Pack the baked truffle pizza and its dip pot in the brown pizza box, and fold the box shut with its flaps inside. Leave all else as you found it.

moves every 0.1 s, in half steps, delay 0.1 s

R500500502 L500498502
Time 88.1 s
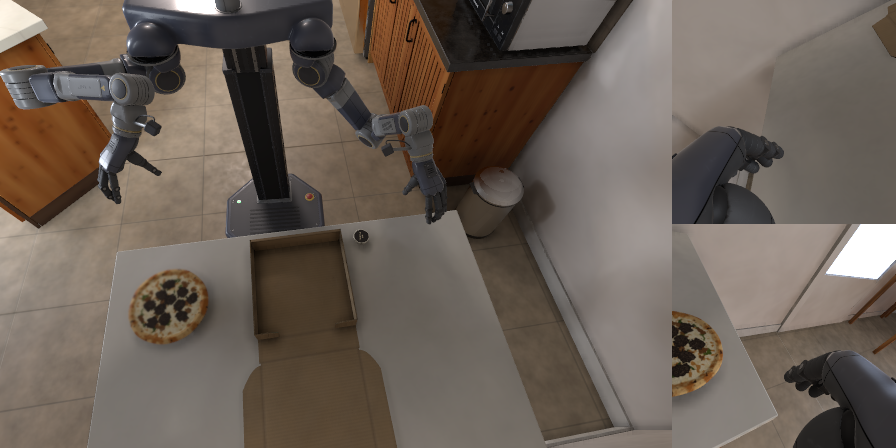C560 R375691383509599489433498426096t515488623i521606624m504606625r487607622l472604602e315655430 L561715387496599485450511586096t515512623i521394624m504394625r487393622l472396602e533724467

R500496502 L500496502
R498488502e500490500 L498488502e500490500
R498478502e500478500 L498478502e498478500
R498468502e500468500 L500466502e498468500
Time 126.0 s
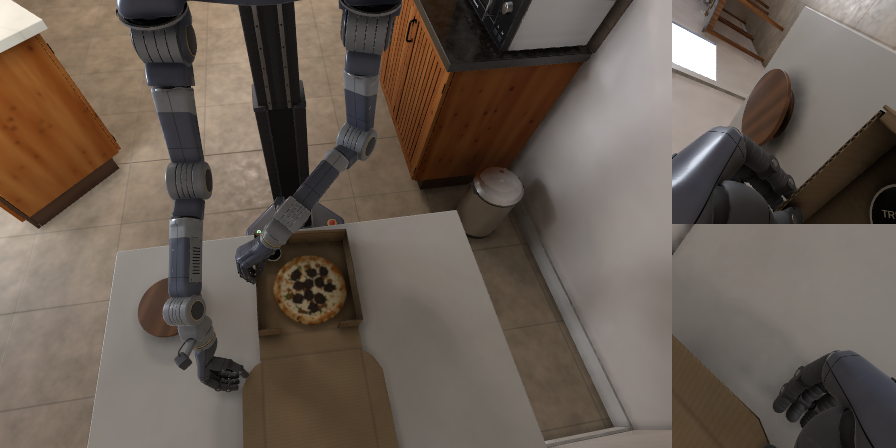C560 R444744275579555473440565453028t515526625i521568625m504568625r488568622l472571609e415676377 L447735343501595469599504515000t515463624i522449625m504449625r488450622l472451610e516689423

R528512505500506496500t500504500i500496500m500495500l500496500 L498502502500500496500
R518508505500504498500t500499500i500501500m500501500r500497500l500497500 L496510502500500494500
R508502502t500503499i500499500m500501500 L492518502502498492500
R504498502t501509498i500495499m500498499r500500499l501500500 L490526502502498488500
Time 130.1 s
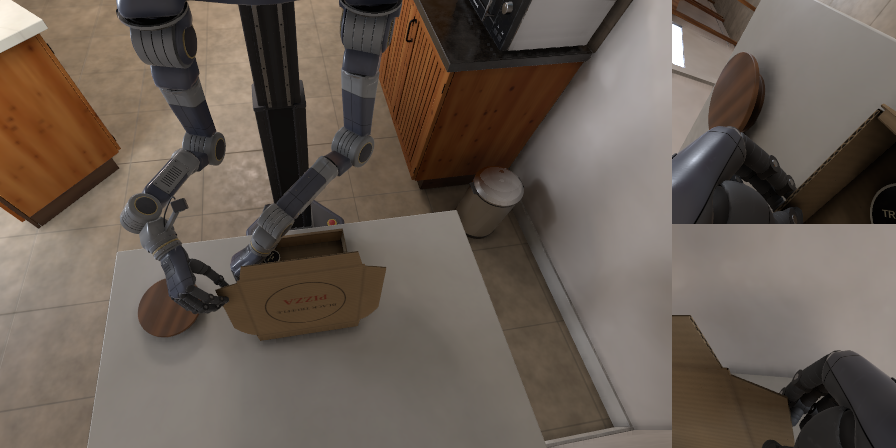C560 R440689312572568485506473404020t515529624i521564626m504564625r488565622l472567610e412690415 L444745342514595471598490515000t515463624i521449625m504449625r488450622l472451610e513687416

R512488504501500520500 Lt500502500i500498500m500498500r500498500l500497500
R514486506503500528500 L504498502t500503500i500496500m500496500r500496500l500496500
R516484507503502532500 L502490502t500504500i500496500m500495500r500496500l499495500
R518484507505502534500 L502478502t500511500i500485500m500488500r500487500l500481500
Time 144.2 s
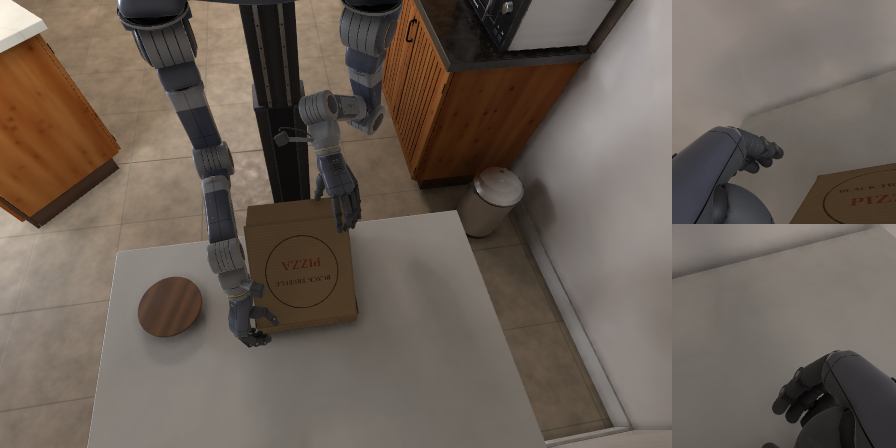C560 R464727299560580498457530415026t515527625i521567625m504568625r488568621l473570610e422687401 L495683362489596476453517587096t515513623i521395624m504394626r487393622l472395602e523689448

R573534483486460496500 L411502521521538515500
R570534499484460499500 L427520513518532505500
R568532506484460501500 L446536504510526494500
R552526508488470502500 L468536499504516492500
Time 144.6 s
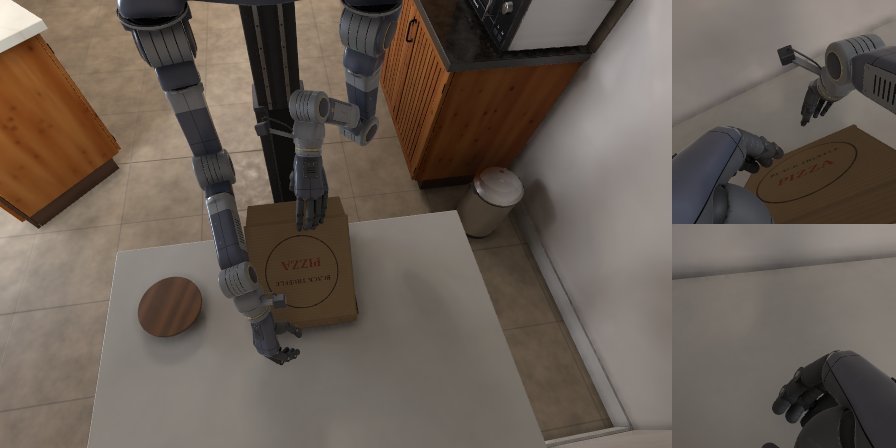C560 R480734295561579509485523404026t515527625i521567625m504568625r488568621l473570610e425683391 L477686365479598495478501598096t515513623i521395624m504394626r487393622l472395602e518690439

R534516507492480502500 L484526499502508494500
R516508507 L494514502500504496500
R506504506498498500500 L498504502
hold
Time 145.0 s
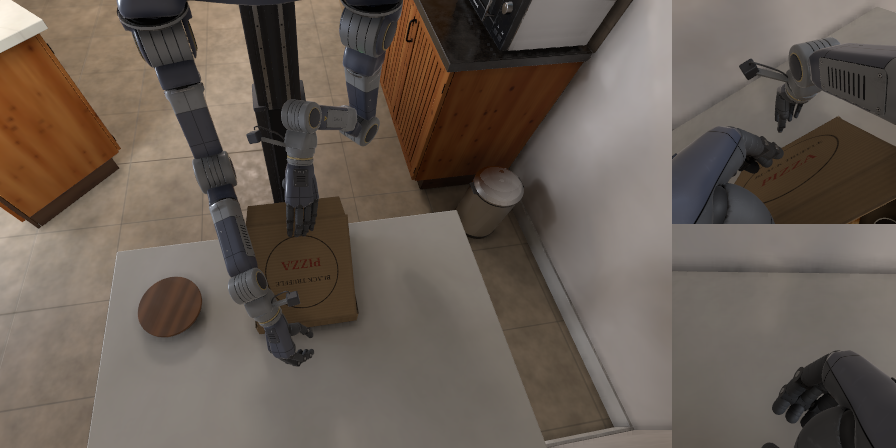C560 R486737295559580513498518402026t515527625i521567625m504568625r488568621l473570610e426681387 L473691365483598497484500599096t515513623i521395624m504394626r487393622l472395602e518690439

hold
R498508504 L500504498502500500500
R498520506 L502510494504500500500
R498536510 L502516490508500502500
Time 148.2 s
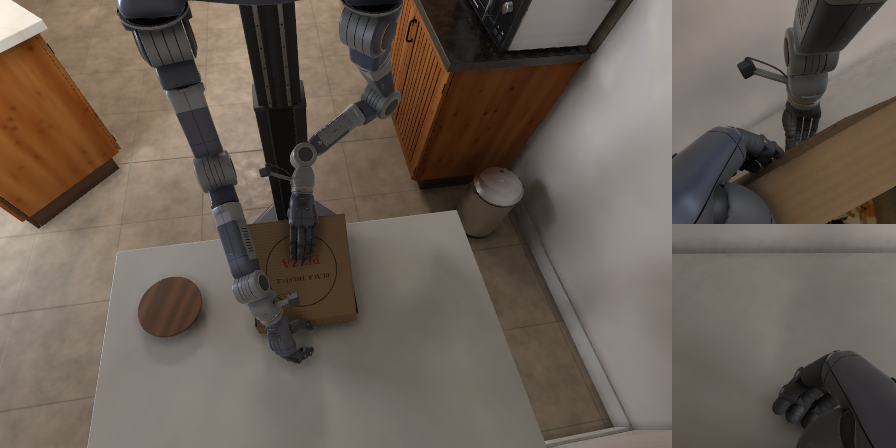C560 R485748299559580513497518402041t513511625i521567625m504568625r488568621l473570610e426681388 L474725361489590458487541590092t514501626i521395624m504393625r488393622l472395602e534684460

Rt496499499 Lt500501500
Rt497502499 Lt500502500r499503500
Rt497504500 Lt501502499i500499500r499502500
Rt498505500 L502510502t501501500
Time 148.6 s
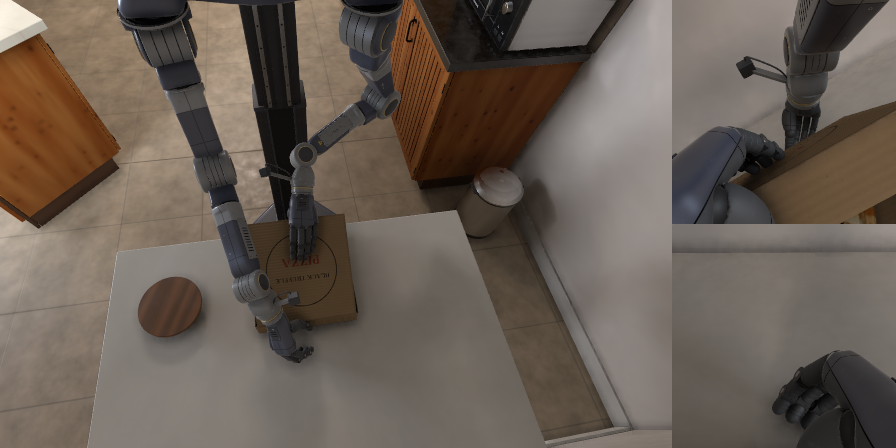C560 R485748299559580513497518402037t512515624i521567625m504568625r488568621l473570610e426682388 L474726361489590459487540591096t514506625i521397625m504395625r488395622l472395602e534684460

Rt499505500 L504514504t501501500r499501500
Rt500505500 L504518506t501500500i500499500m500504502
Rt501505500 L506524508506498500500t501498500r500501500
Rt502504500 L506526506510498500500t500498500m500504501r500500501
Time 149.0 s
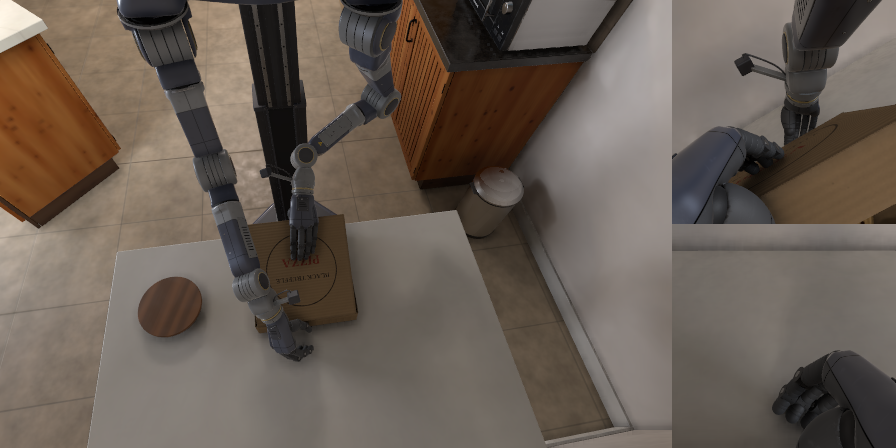C560 R485749300559580513498518402030t512522625i521567625m504568625r488568621l473570610e426682389 L474728362489591459487539591096t515511623i521395624m504395626r487395622l472395602e534684461

Rt502503500 L506528504512498502500
Rt502502500 L504524502514498502500
Rt502502500 L502522502516500503500m498503501
L502518500518500503500t500495501m498502501r500499500
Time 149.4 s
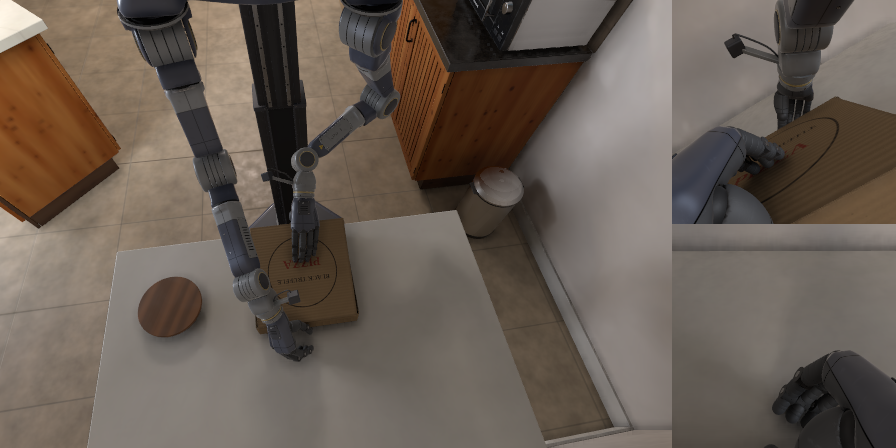C560 R485749300559580513498517402026t514526624i521567625m504568625r488568621l473570610e426682389 L474733364488593466486532594096t515512622i521395625m505395626r487394622l472395602e534684460

L502514500520498503500r500499499
L502510500520498503500
Rt500497500 L502510502522498505500t500497500m498503500
Rt500496500 L502510504522498505500
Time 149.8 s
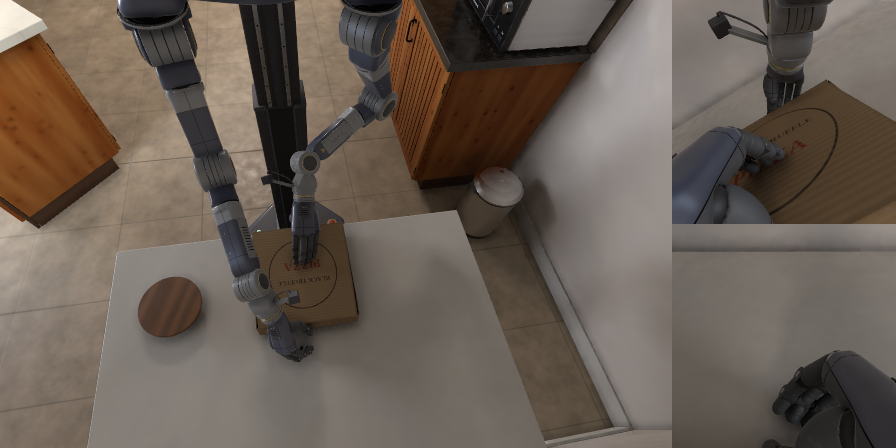C560 R485749300559580513498517402023t515529624i521567625m504568625r488568621l473570610e426682389 L474735364486596477485521597096t515511623i521395625m504393625r487394622l472395602e532685459

L500508508522500503500
Rt500496500 L500508510520500503500m498506501
L500508514518500503500
Rt499497500 L499508516518498503500
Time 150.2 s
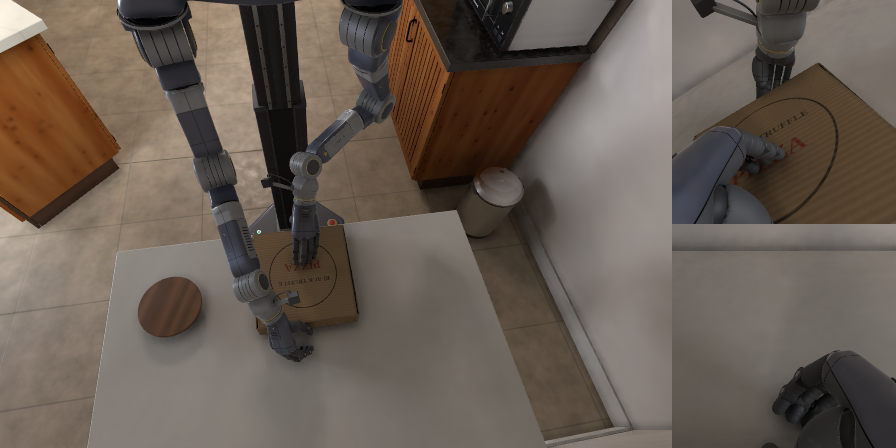C560 R485749300559580513498518402026t516526624i521567625m504568625r488568621l473570610e426682389 L474737366484598490485508599096t515509623i521395625m503392625r487394622l472395602e530686457

L498506514516498503500t500502500m500505501
L498506514514500502500t500503500
Rt499499501 L498506512514500502500t500503500
L498506512512500500500
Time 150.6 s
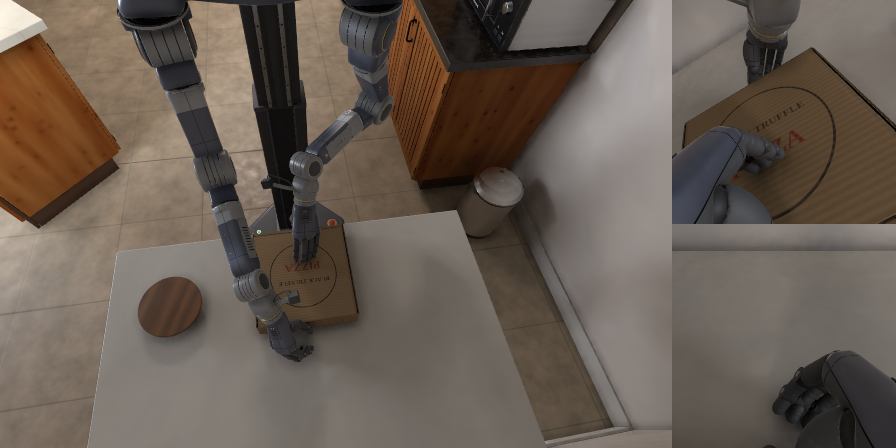C560 R485749300559580513498517402028t515525624i521567625m504568625r488568621l473570610e426682389 L474737369482598500485497599096t515511623i521395625m503394625r487394622l472395602e529686456

Rt500500501 L500506510508500500500
Rt500502500 Lm500506502
hold
Lm500507502
hold
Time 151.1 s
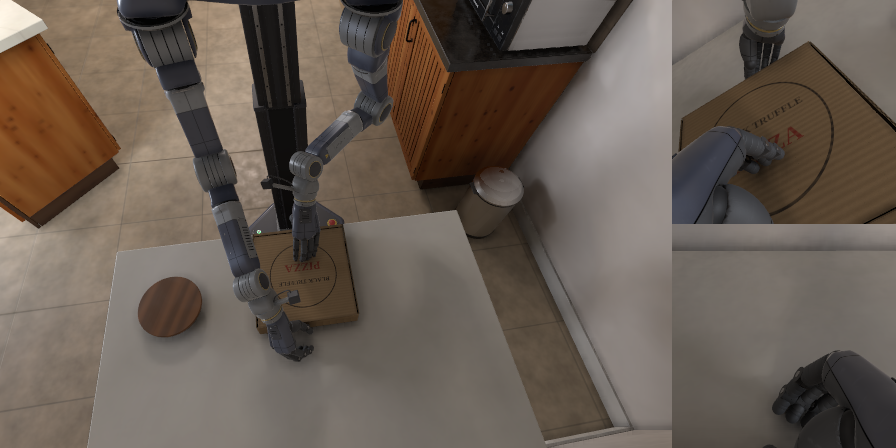C560 R485749300559580513498517402027t515526625i521567625m504568625r488568621l473570610e426682389 L474737369482598503484495599096t515512623i521395625m504392625r487394622l472395602e529687456

Lm500508502
hold
Lm500509502
hold
hold
hold
Lm500509501
hold
Lm500510501
Lm500509502
Lm500508502
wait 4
Lm500507501
hold
hold
Lm500506502
hold
hold
L498508506m499505501
hold
hold
R500496498 L500502506
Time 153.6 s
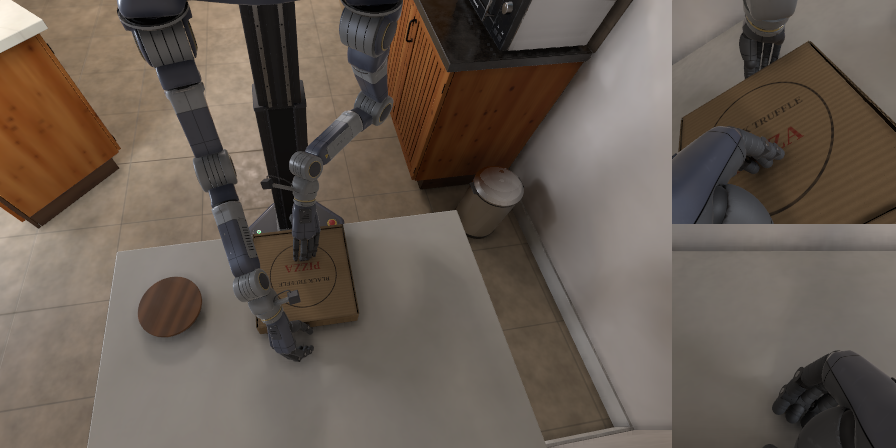C560 R485749300559580513498517402027t515526625i521567625m504568625r488568621l473570610e426682389 L474737369482598503484494599096t515512623i521395625m504395626r487394622l472395602e529687456

R500492494 L500494506m500505501
R500480490 L500480504m500504501
R500464490 L502464502m500499500
R500440492 L516454509496500502500m500496499
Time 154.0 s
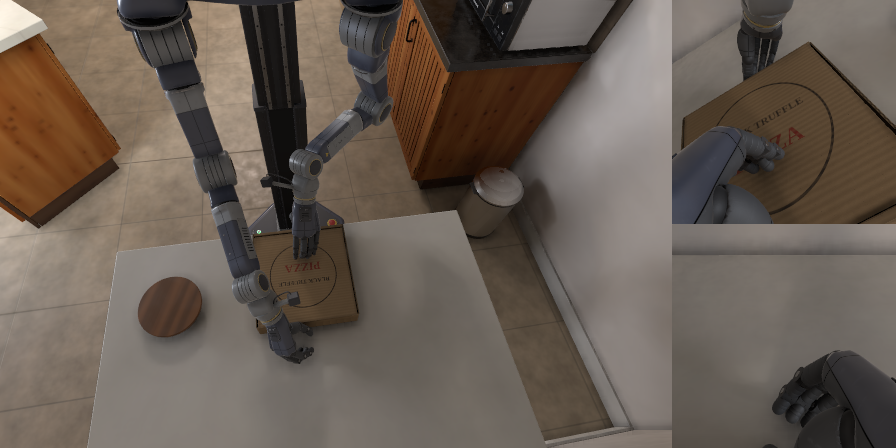C560 R485746298559580513498517402027t515526625i521567625m504568625r488568621l473570610e426681388 L474735370482598504484493599096t515512623i521395625m504399627r487394622l472395602e529687456

R498422500 L531448515488500502500m500495499
R486416513496498502500 L549444524482502499500
R465422527492496506500 L563444530476502499500
R438436542488494508500 L571444533472500501500e557440584
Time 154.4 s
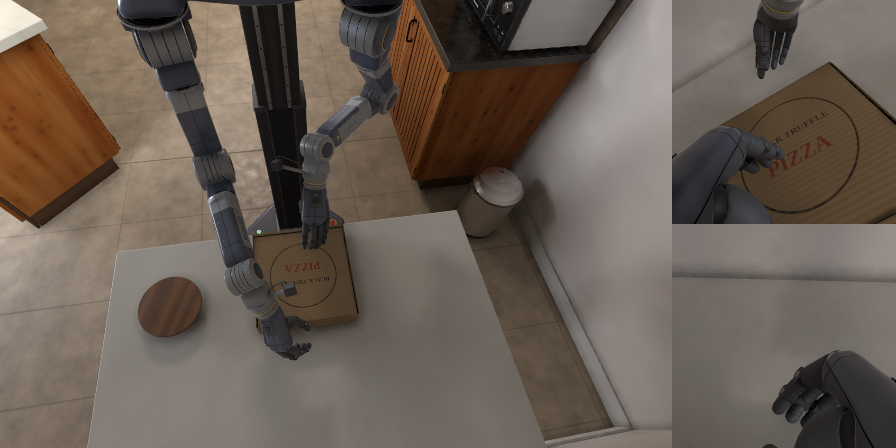C560 R483730299558581511498515401026t515526625i521567625m504568625r488568621l473570610e425683391 L482723373482598495485503599096t515512623i521395625m504394626r487394622l472395602e533683464

R418448553482492511500 L573444533472500501500
R408456561480490513500 L569446530474500501500
R404456563480490513500 L565450528476500501500
R402458563480490513500 L551462524480500499500
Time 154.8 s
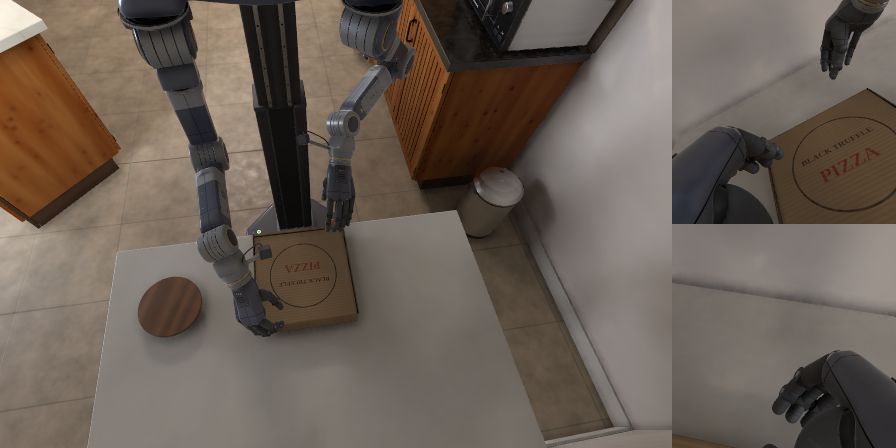C560 R465718310550587503503501400026t515526625i521567625m504568625r488568621l473570610e417689406 L498711379481595475485523596096t515512623i521395625m504394626r487394622l472395602e544668483

R402458561478490513500 L533474515486500500500
R404460559480490513500 L518486509
R408462559480490513500 L506496504498500500500
R426468547484492511500
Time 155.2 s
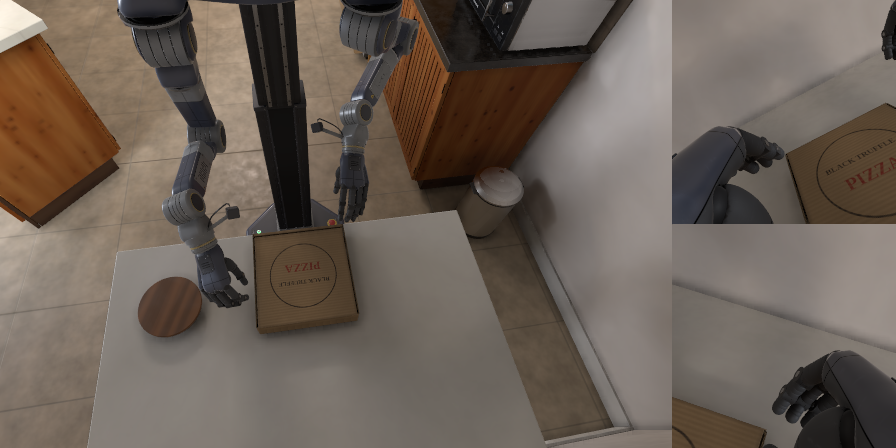C560 R444709323541591491510486402026t515526625i521567625m504568625r488568621l473570610e412690424 L505706382481592467486531594096t515512623i521395625m504394626r487394622l472395602e546656493

R449478532490494508500
R471490517494496504500
R490498508498498502500
hold
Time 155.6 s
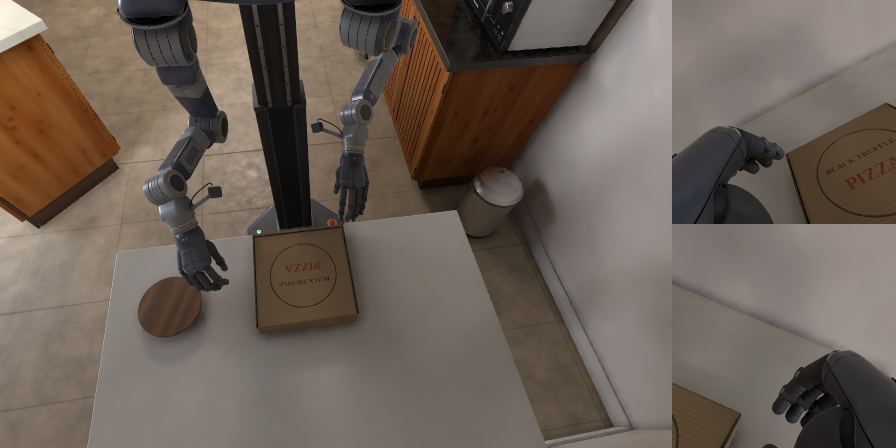C560 R434705329537592486515479403026t515526625i521567625m504568625r488568621l473570610e412689434 L505706382481592467485531594096t515512623i521395625m504394626r487394622l472395602e545655493

hold
hold
hold
R498500500
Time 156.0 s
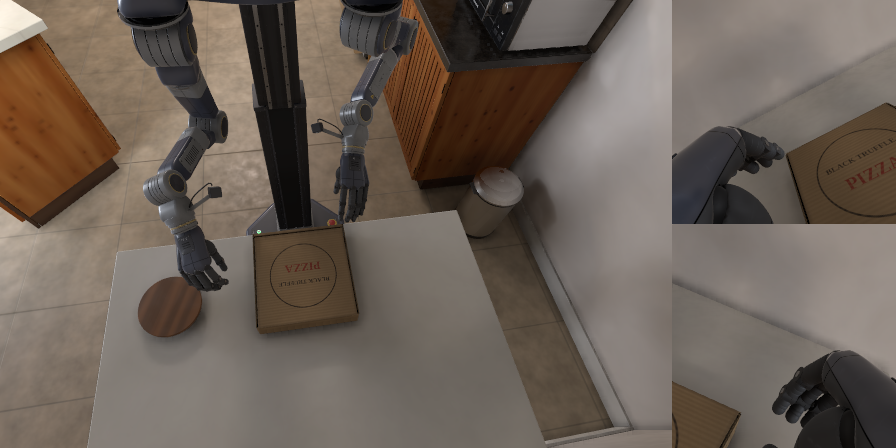C560 R434705329537592486515479403026t515526625i521567625m504568625r488568621l473570610e412689434 L505706382481592467485531594096t515512623i521395625m504394626r487394622l472395602e545655493

hold
hold
hold
hold
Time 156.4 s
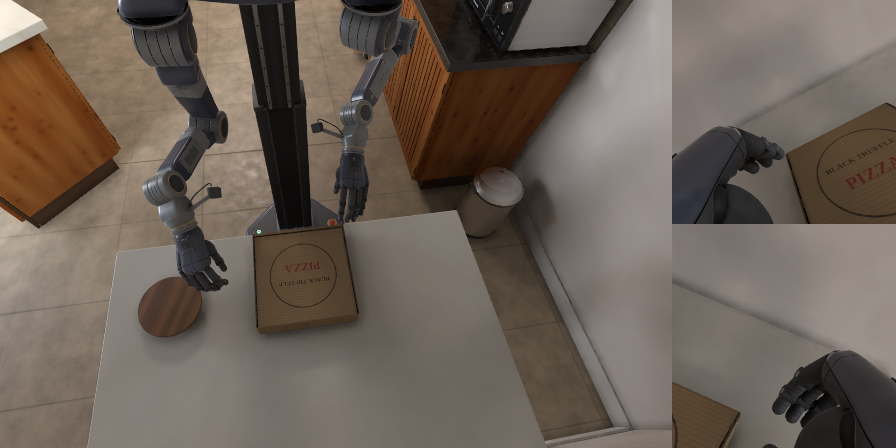C560 R434705328537592486515479403026t515526625i521567625m504568625r488568621l473570610e412689433 L505706382481592467485531594096t515512623i521395625m504394626r487394622l472395602e545655493

hold
hold
hold
hold
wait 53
done
